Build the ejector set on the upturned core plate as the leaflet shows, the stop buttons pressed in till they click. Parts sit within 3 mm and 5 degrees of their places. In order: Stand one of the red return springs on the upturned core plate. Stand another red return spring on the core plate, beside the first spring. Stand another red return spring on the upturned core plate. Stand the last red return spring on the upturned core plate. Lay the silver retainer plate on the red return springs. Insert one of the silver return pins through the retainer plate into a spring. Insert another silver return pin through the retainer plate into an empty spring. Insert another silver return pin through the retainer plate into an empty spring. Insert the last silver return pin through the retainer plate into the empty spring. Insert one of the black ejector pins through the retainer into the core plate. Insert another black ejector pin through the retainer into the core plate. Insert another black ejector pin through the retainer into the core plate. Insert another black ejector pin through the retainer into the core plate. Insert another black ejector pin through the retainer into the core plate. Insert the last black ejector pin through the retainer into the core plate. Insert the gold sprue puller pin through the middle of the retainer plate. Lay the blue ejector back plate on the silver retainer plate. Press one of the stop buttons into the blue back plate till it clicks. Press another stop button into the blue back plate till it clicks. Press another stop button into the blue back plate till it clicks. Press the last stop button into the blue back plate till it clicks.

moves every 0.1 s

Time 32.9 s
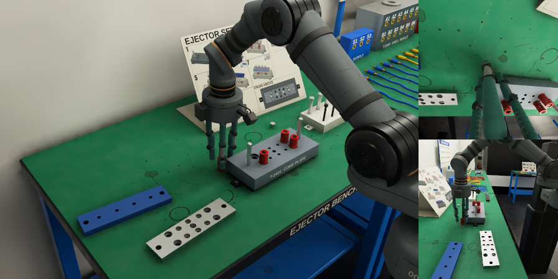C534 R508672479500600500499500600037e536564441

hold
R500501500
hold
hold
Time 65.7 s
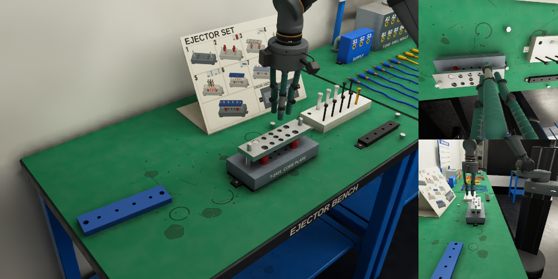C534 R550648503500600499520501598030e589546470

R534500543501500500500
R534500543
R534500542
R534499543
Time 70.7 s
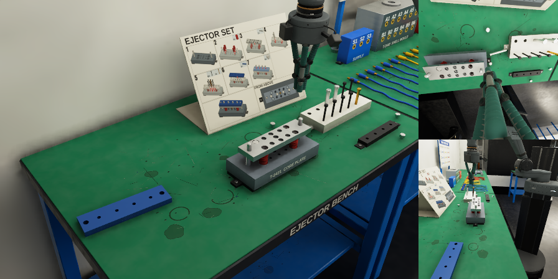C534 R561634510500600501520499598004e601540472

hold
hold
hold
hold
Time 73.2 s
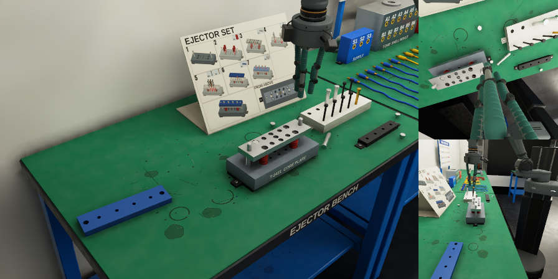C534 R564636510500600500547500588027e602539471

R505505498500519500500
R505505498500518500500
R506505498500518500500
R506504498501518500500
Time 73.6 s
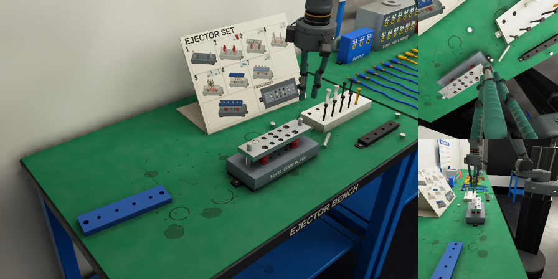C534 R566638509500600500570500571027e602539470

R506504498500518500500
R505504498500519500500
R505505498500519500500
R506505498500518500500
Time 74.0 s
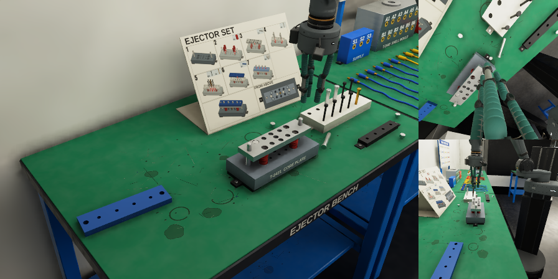C534 R568640508500600500587500548027e602538469

R506505498500518500500
R506505498500518500500
R505504498501518500500
R506504498500518500500
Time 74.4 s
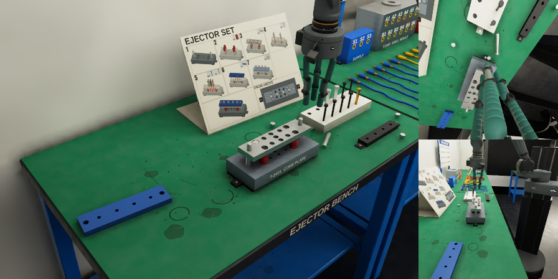C534 R571643507500600500597500522027e603538468

R505505498500518500500
R506505498500518500500
R506505498500518500500
R506504498500518500500
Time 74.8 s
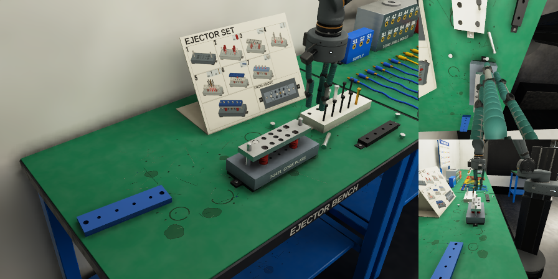C534 R573644506500600500600500498027e603538467

R506505498500519500500
R505505499500519500500
R505505498500518499500
R505504498500518500500
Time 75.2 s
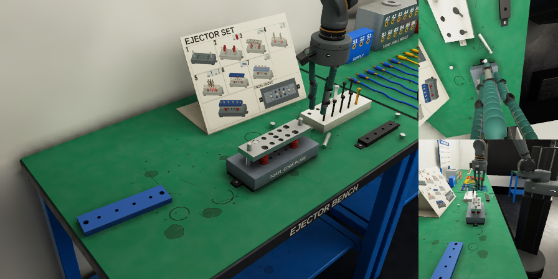C534 R576647505500600500594500466027e603538467

R505505498501518500500
R506506498500518500500
R506507498500518500500
R506509499500518500500
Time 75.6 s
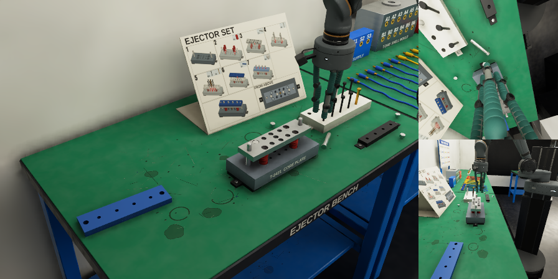C534 R578650504500600500581500441027e603538466

R506513498500518500500
R505520498500518500500
R504526498500516500500
R503530498500512500500
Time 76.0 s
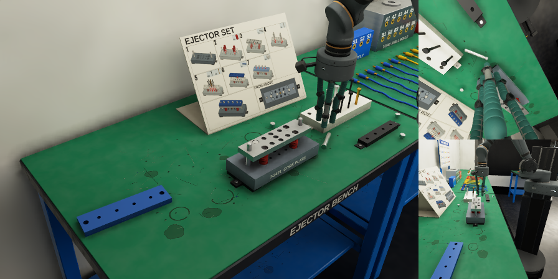C534 R581658504500600499563500422027e601541470

R502529499501508500500
R501520500
R501510500
R501503500500500500500
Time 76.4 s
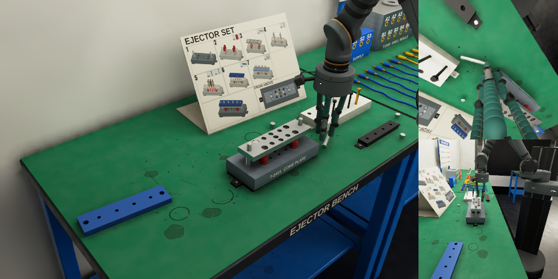C534 R581667503500600500557500418027e598545474

hold
hold
hold
hold
R500502500
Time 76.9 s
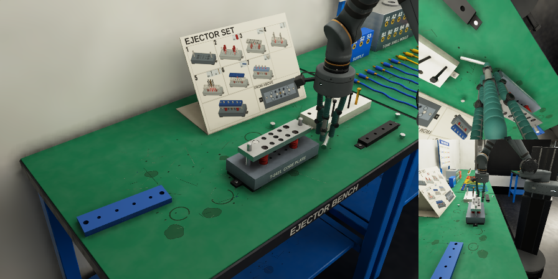C534 R582667503500600500557500418027e598545474

R501505500
R502510501500499500500
R503514501
R503512501500499500500
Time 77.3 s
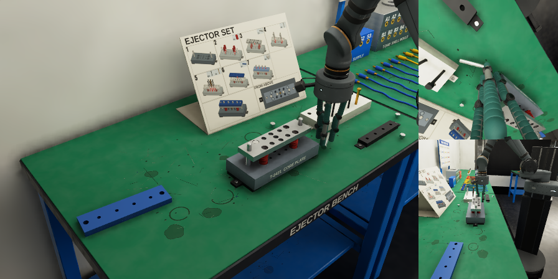C534 R582672504500600500558500418027e597548477

R502506500501499500500
hold
hold
R500501500
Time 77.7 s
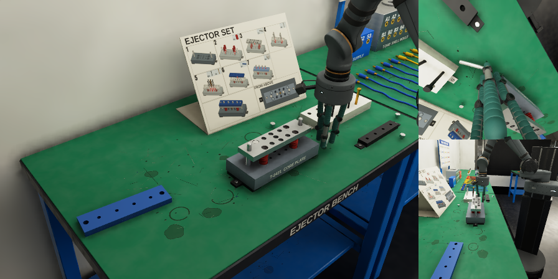C534 R583673504500600501558501419027e597548477

hold
R500500500
hold
R500500500
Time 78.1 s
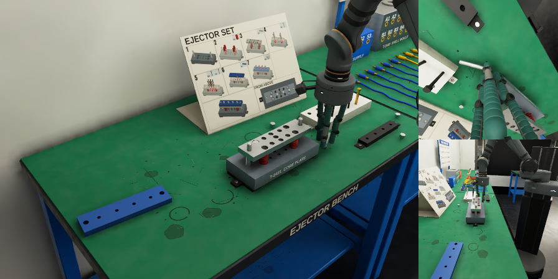C534 R583673504500600501558500419027e597549477

R500503501
R500505500
R500505500
R500505500
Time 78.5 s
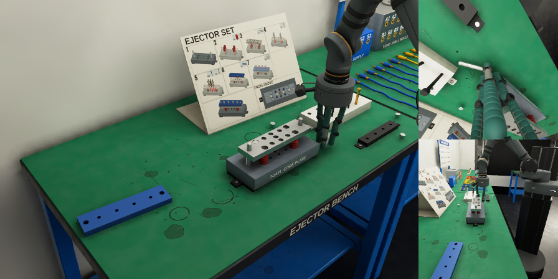C534 R583675504500600501558500419027e596550478

R500506500
R500505500
hold
hold
hold
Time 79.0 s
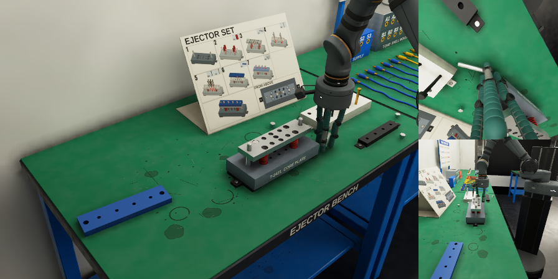C534 R583677504500600501558500419027e596551479

hold
R500501500
R500502500
hold
R500501500
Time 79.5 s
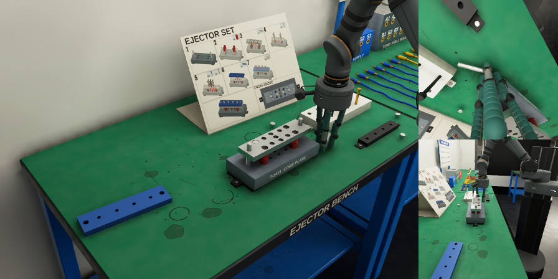C534 R583677504500600501558500419027e596551480

R500501500
R500502500
hold
R500501500
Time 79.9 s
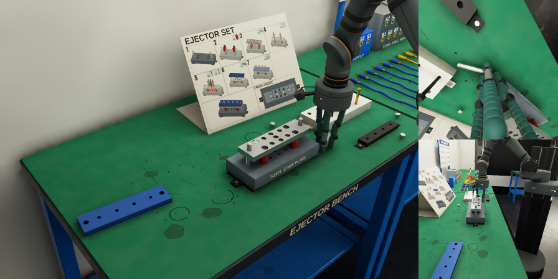C534 R583678504500600501558500419027e596552480

R500501500
R500502500
hold
R500500500
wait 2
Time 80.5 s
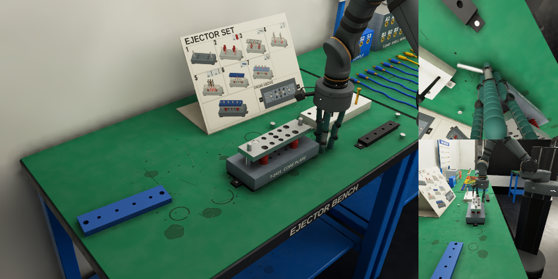C534 R583678504500600501558500419027e595552480

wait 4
R500499500500500500481
hold
hold
hold
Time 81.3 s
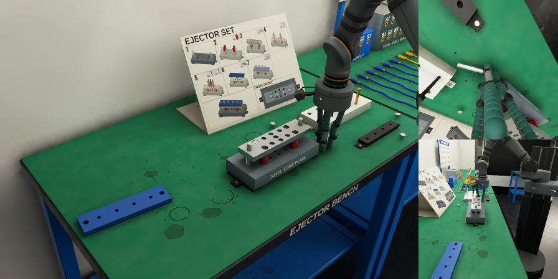C534 R583678504500600501558500419016e596552480

hold
hold
hold
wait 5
R500498500
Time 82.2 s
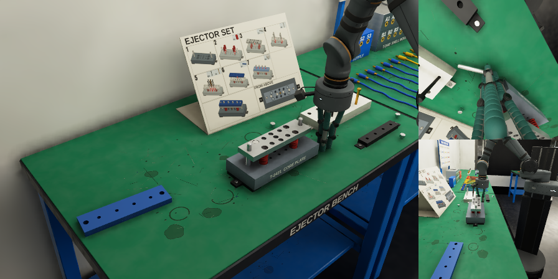C534 R583678504500600501558500419015e596552480

R500495500
R500487500
R500478500
R500467500
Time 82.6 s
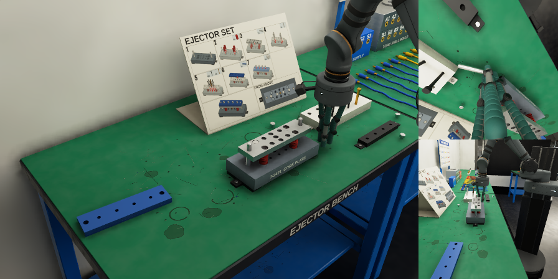C534 R583672504500600501558501419015e597548477

R500461500
R501462500
R501469500
R500481501
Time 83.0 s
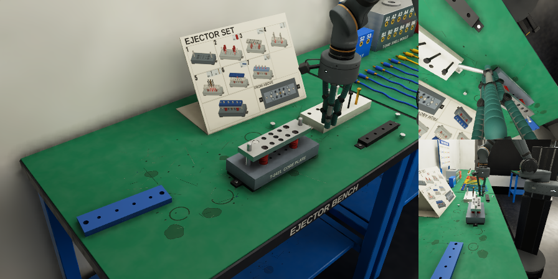C534 R583657504500600501558501419015e603540468

R499491501
hold
R500499500
hold
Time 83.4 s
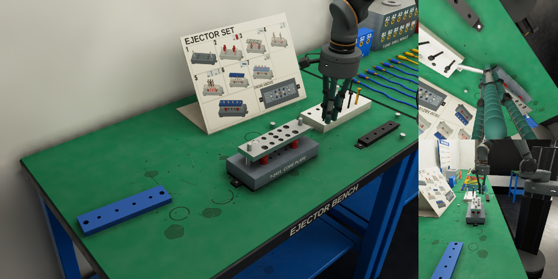C534 R583654504500600500558500419015e603539467

hold
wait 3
R500497500
R500493500
R500484500
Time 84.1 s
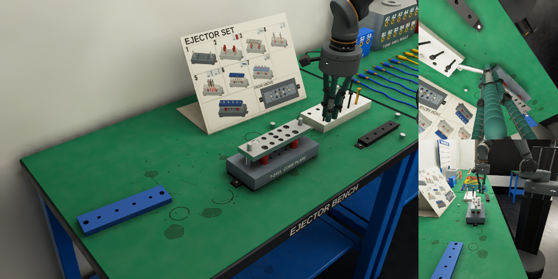C534 R583652504500600500558500419015e604539466

R500475501
R500465500501498499500
R499461499502494499500
R497469499504489499500
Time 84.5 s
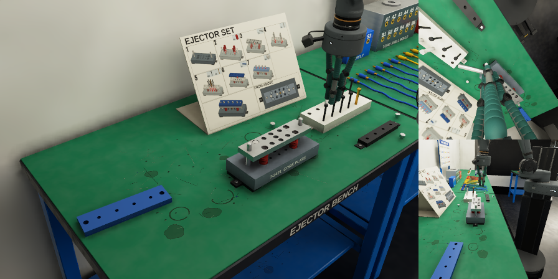C534 R582637504500600504563503423015e608534458

R496480499506486498500
R495489498507484498500
R495494497507483497500
R496497497507483497500
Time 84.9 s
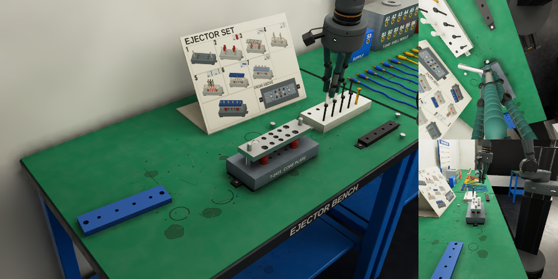C534 R581633503502599514580507441015e609532451

R496499498507484497500
R495500498507484496500
R495500498507484495500
R495500497507484495500
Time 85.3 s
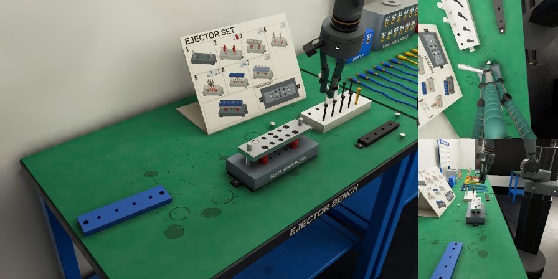C534 R579633502503597524592507460015e609532445

R496499498507484495500
R496499498506484495500
R496499498506485495500
R495499498507485494500
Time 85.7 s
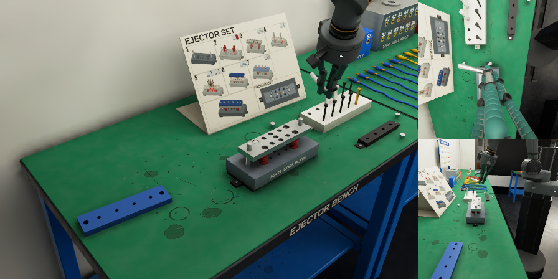C534 R577632501504594535599501487015e609531440

R496499497507485493500
R496499497506486493500
R496499498506486493500
R496500498506486493500
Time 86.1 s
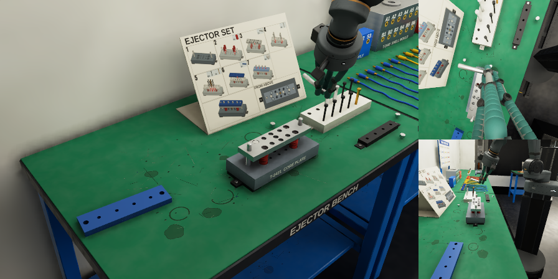C534 R575632500505589545599490509015e607531436

R496500498506486492500
R495499498507486492500
R495499498507487492500
R496499497506487491500
